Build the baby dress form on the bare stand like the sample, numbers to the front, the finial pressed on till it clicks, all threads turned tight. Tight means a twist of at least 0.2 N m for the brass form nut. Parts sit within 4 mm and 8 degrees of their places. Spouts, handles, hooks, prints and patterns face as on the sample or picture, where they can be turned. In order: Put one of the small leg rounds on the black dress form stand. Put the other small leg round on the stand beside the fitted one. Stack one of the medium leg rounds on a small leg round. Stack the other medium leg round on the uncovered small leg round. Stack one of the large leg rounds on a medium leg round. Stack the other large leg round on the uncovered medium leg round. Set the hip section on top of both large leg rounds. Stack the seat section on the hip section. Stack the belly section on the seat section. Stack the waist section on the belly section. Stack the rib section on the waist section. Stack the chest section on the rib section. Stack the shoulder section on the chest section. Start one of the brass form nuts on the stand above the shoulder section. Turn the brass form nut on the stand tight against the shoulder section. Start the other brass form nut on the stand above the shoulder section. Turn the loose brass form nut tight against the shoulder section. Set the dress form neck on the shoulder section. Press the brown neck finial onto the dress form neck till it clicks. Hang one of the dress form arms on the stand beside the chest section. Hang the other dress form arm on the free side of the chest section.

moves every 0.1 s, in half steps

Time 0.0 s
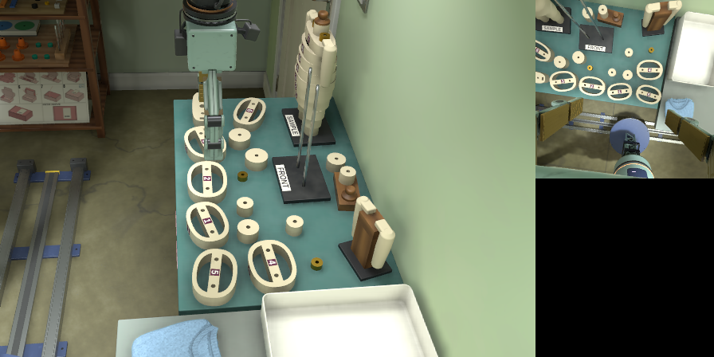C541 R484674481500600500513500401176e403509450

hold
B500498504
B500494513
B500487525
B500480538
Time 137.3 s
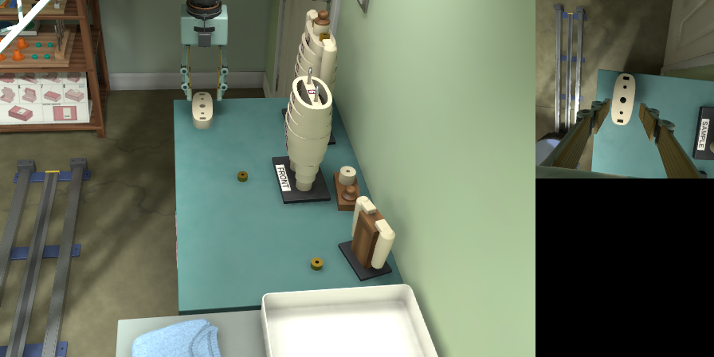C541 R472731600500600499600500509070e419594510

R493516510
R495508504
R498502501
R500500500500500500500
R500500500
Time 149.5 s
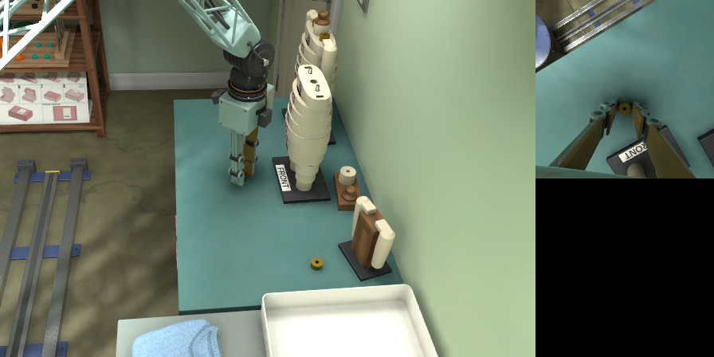C541 R501745533500600500550500587036e444574478

hold
hold
hold
hold
hold
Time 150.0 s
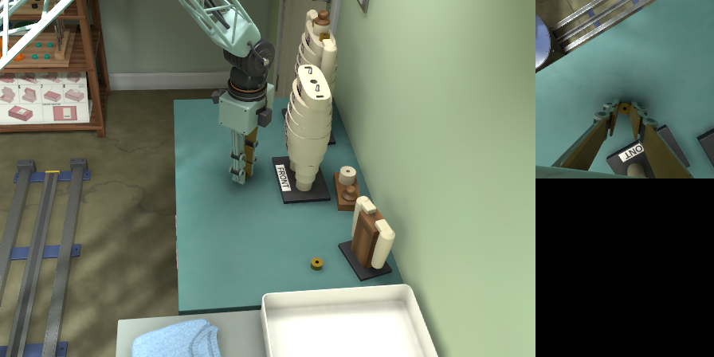C541 R501745533500600500550500587026e444574478

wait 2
R494480499
R490456497
R488426497500494500500
R488410497500488500500
R490396497498478501500
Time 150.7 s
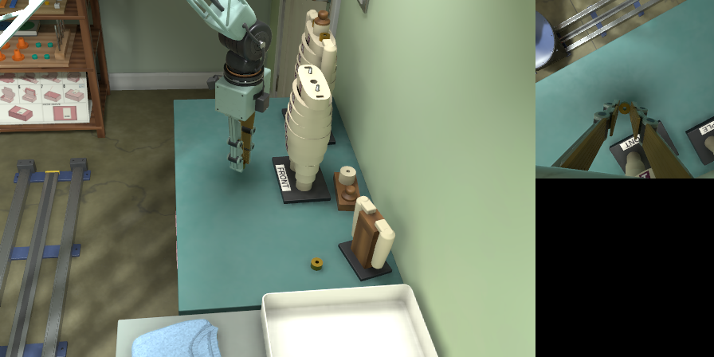C541 R499732533501600501546499589026e439564474

R496388498498468501500
R506386501498464501500
R512386503498462501500
R522388506497462502500
R531392509497462502500
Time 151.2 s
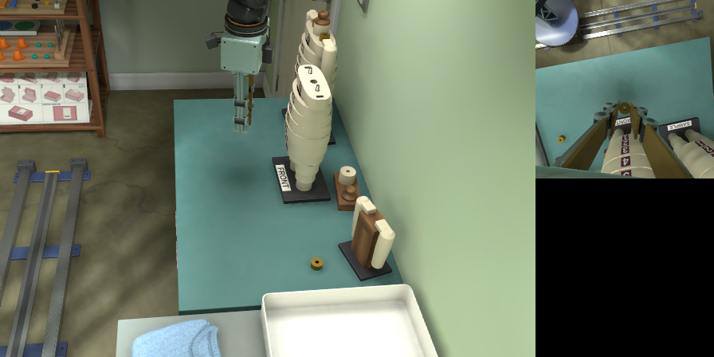C541 R501702533501600500516499599026e431550466

R544396513500462503500
R552400514501464502500
R563406516500464500500
R570412518500462500500
R580420521500462500500
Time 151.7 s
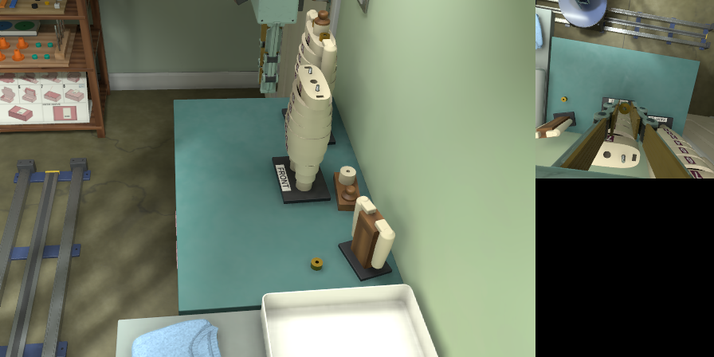C541 R514676537500600500482500598026e434549462

R585428522500464500500
R586440524500474497500
R582456522500482497500
R563476516
R543492511
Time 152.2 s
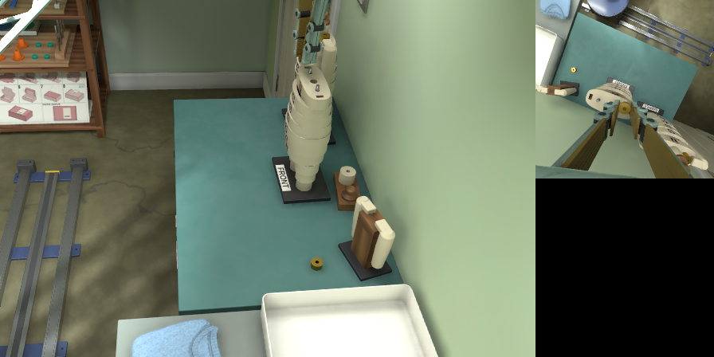C541 R534661542499600499461500592026e446564467

R522500506
R510504503
R503508500
R500510500
hold
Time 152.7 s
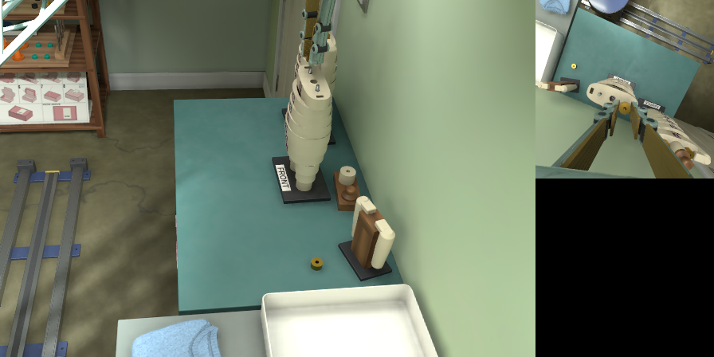C541 R537663543500600500462500592026e447567467

R500502500
R500500500
hold
hold
R500508500
R500516500
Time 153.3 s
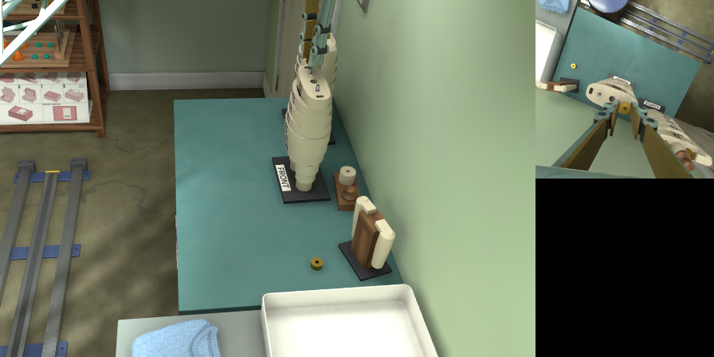C541 R537664543500600500462500592026e447567467

R500520500
R500514500
R500510500
R500508500
R500508500
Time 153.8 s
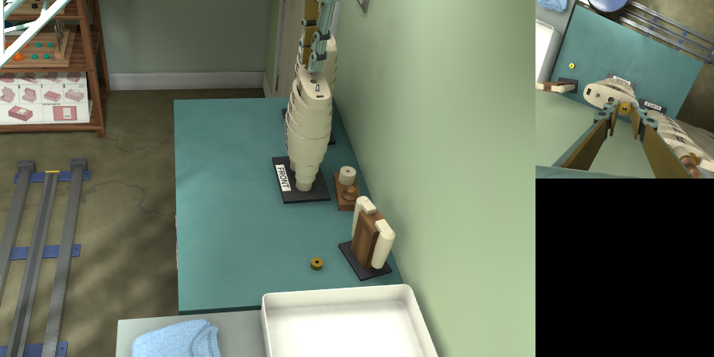C541 R537667543500600500462500592026e448568468

R500508500
hold
hold
hold
R500502500
R500506500
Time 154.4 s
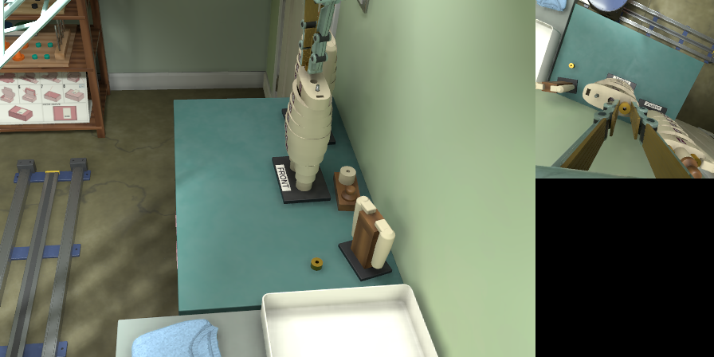C541 R537668543500600500462500592026e448568468

R500506500
R500504500502502499500
R500502500502520499500
R500502500500540500500
R501502502500560503500
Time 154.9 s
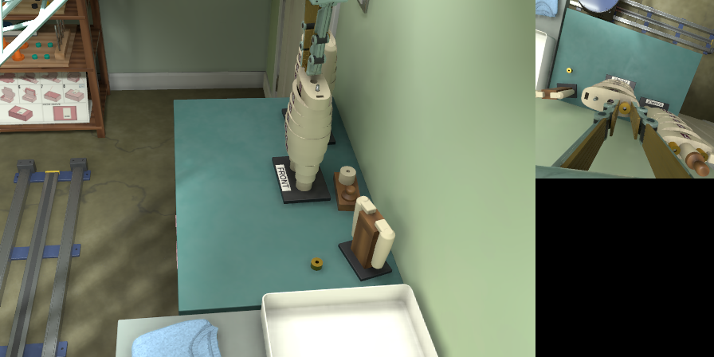C541 R537669543500600500475500597026e447567468

R501502502501576502500
R500502500500582500500
R500502500499584498500
R500502500500582500500
R500502500500582500500
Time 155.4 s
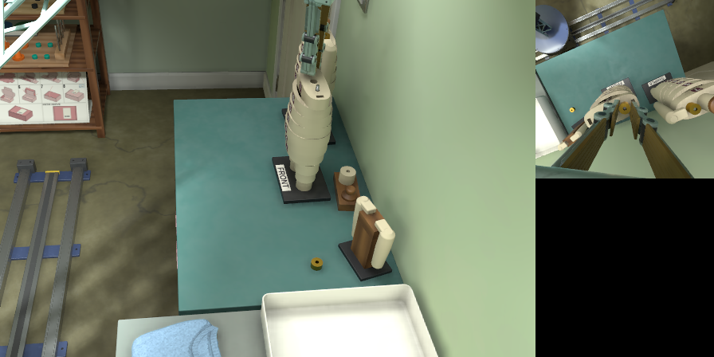C541 R537669543500600500546500589026e448568468

R500502500500582500500
R500502500500582500500
R500502500500582500500
R500502500500582500500
R500500500500582500500
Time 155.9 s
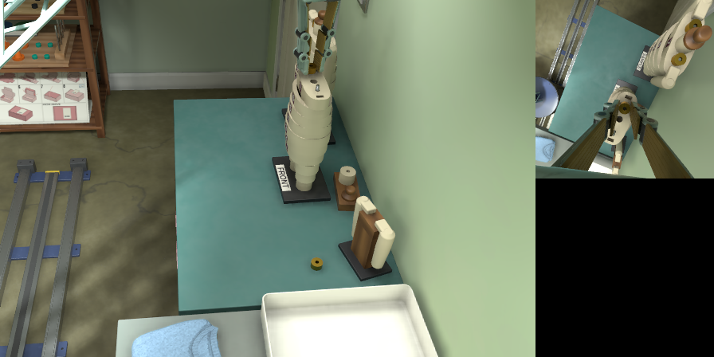C541 R537669543500600500594500533026e448568468

R500500500500582500500
R500500500500582500500
R500500500500582500500
R500500500500582500500
R500500500500582500500
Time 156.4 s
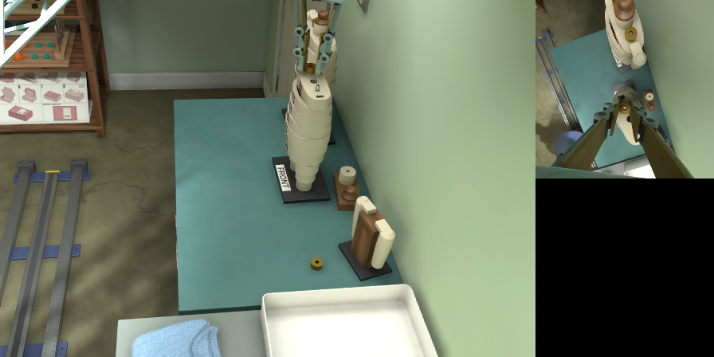C541 R537669543500600500592500460026e448568468

R500500500500582500500
R500500500500582500500
R500500500500582500500
R500500500500582500500
R500500500500582500500
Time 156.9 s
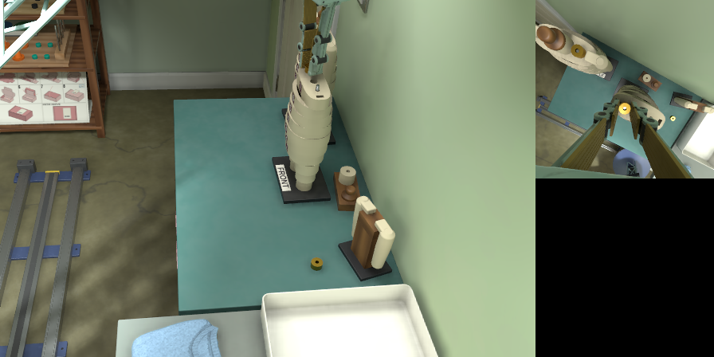C541 R537669543500600500539500408026e448568468

R500500500500582500500
R500500500500582500500
R500500500500582500500
R500500500500582500500
R500500500500582500500
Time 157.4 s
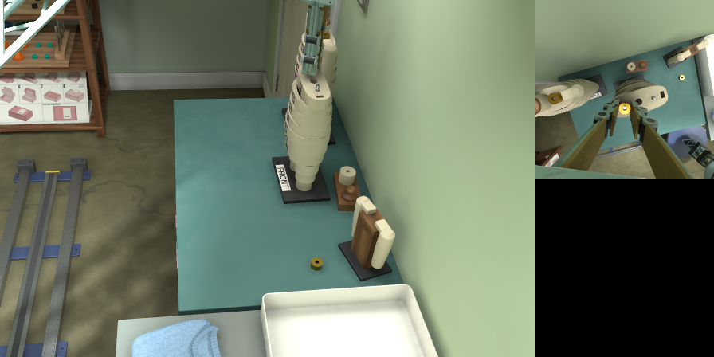C541 R537669543500600500465500406026e448568468

R500500500500580500500
R500500500500582500500
R500500500500582500500
R500500500500582500500
R500500500500582500500
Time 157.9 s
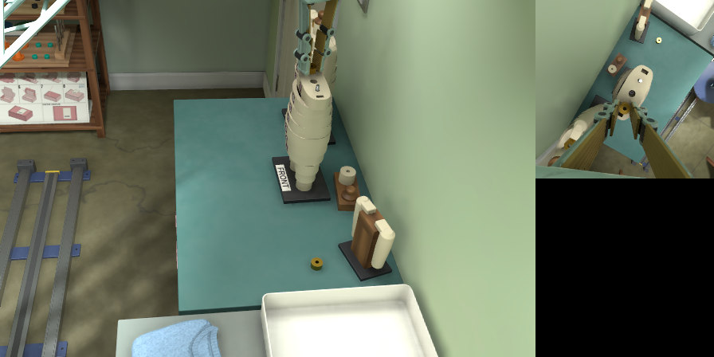C541 R537669543500600500411500455026e448568468

R500500500500582500500
R500500500500582500500
R500500500500582500500
R500500500500582500500
R500500500500582500510
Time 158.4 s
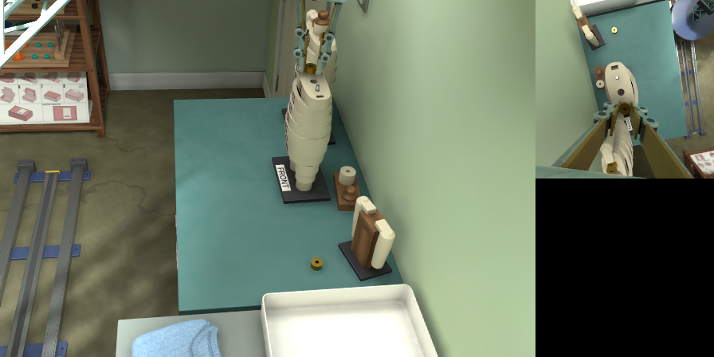C541 R537669543500600500404500529026e448568468

R500500500500570500508
R500500500500554500500
R500500500500530500500
hold
hold
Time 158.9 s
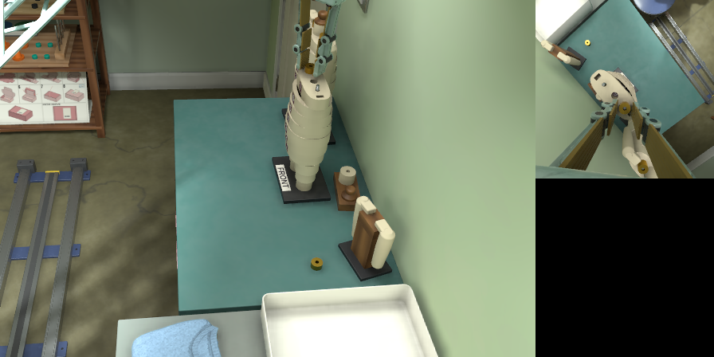C541 R537669543500600500424500565034e448568468

hold
hold
R500500500500478500500
R500500500500456500500
R500500500500436500500
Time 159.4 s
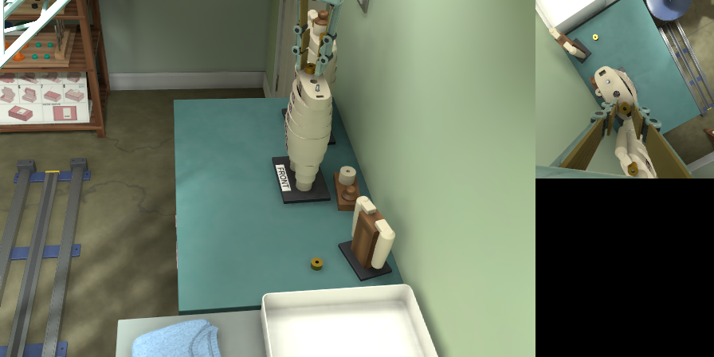C541 R537669543500600500412500547034e448568468

R500500500500424500500
R500500500500418500500
R500500500500418500500
R500500500500418500500
R500500500500418500500
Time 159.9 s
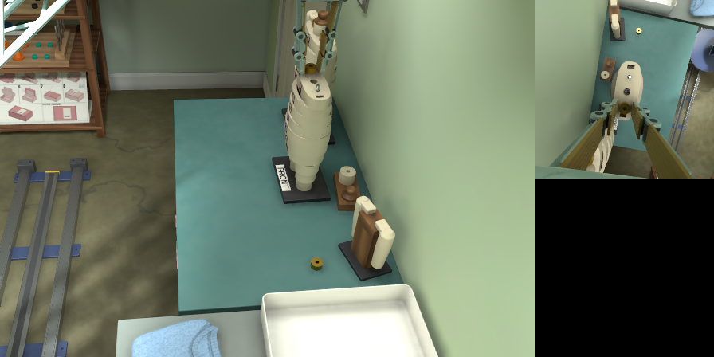C541 R537669543500600500403500474034e448568468

R500500500500416500500
R500500500500416500500
R500500500500418500500
R500500500500418500500
R500500500500418500500
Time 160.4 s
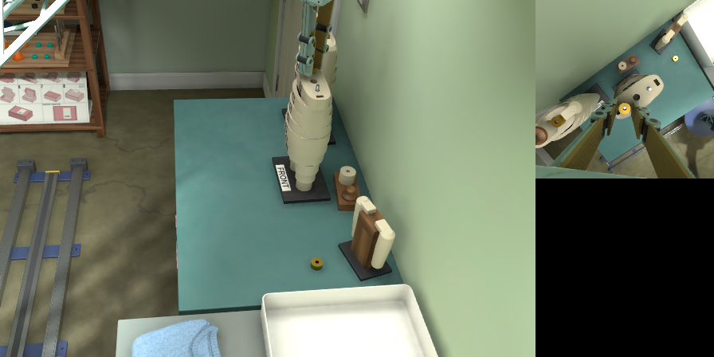C541 R537669543500600500448500415034e447567468

R500498500500416500500
R500498500500416500500
R500500500500418500500
R501502502500418500500
R500500500500418500500
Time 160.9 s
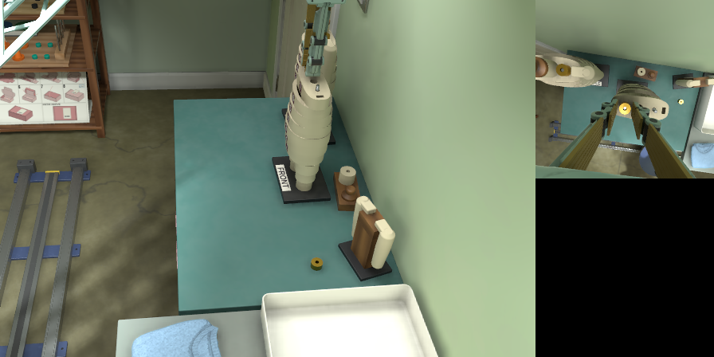C541 R537669543500600500522500402034e448568468

R500500500500418500500
R500500500500416500500
R500500500500416500500
R500500500500418500500
R500500500500418500500
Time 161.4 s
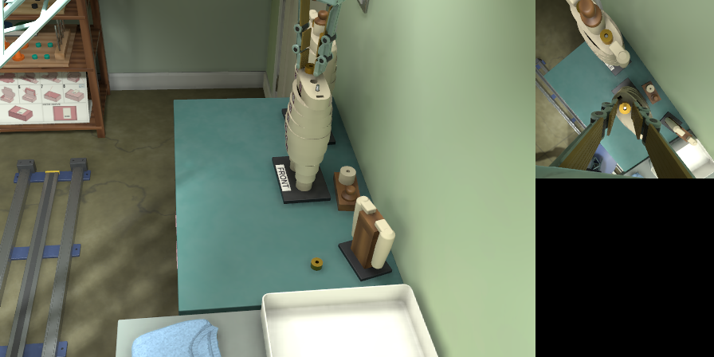C541 R537669543500600500583500444034e448568468

R500502500499418498500
R500500500499418498500
R500498500500418500500
R502500499500416500500
R500502500500416500500
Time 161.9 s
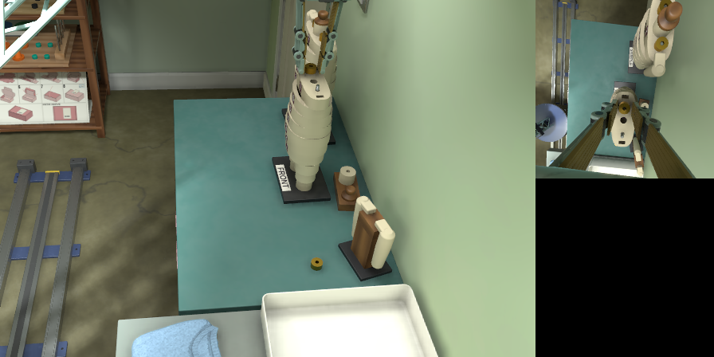C541 R537669543500600500598500518034e448568468

R498498501500416500500
R500500500500418500500
R500500500500418500500
R500500500500418500500
R500500500500418500500
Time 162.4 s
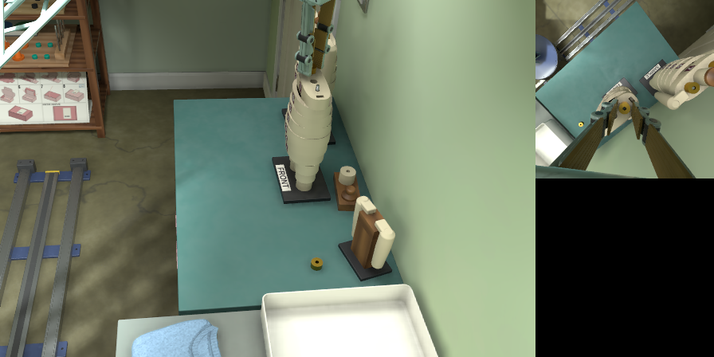C541 R537669543500600500559500581034e448568468

R500500500500418500500
R500500500500418500500
R500500500500422500479
R500500500500436500500
R500500500500456500500
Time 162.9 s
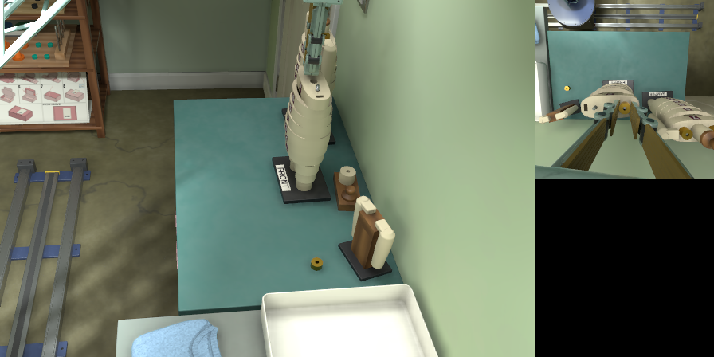C541 R537669543500600500497500600025e448568468

R500500500500478500500
R500500500500504500500
R500500500500528500500
R500500500500550500500
R500500500500568500500
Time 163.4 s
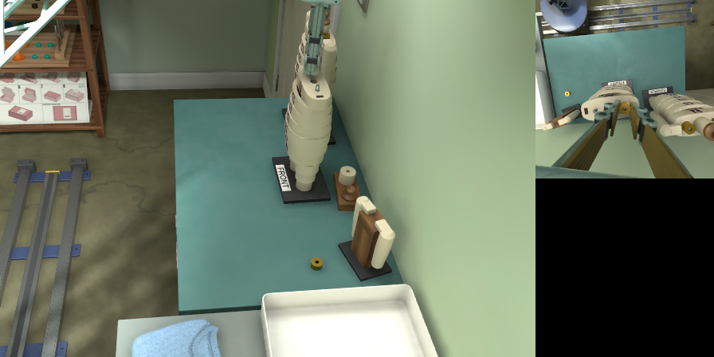C541 R537669543500600500516500599024e448568468

R500500500500580500500
R500500500500584500500
R500500500500584500500
R500500500500582500500
R500500500500582500500
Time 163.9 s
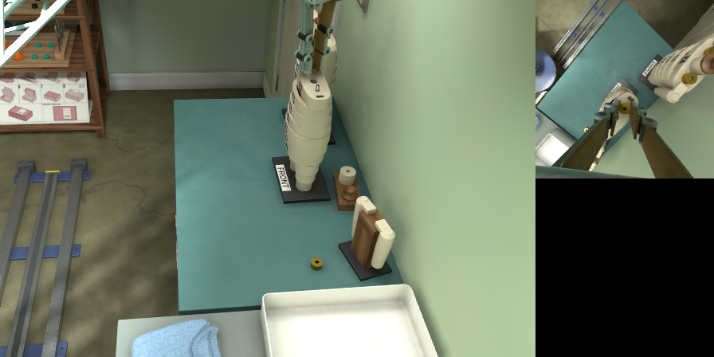C541 R537669543500600500580500560024e448568468

R500500500500584500500
R500500500500584500500
R500500500500582500500
R500500500500582500500
R500500500500582500500
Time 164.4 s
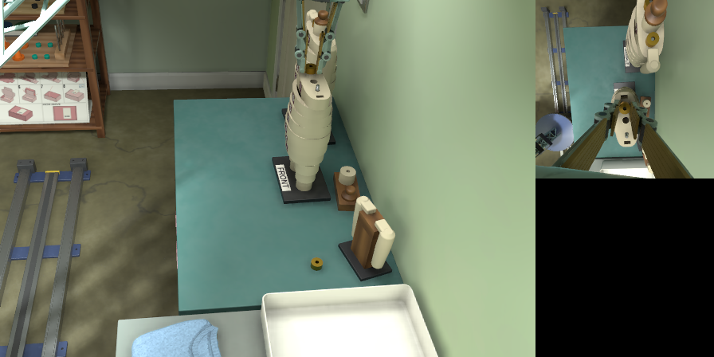C541 R537669543500600500599500488024e448567468

R500500500500584500500
R500500500500584500500
R500500500500582500500
R500500500500582500500
R500500500500584500500
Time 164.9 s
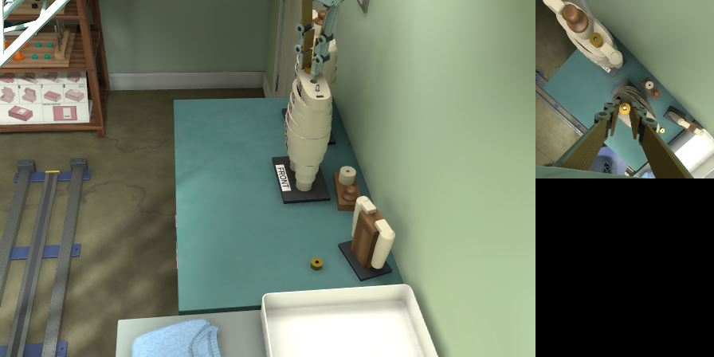C541 R537669543500600500563500423024e448567468

R500500500500584500500
R500500500500582500500
R500500500500582500500
R500500500500582500500
R500500500500584500500
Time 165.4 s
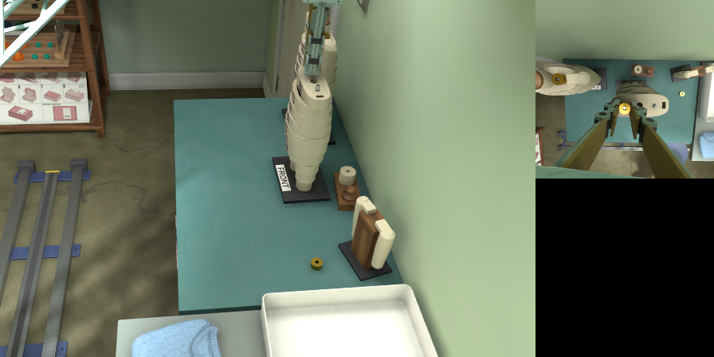C541 R537669543500600500493500400024e448568468

R500500500500584500500
R500500500500584500500
R500500500500582500500
R500500500500582500500
R500500500500584500500
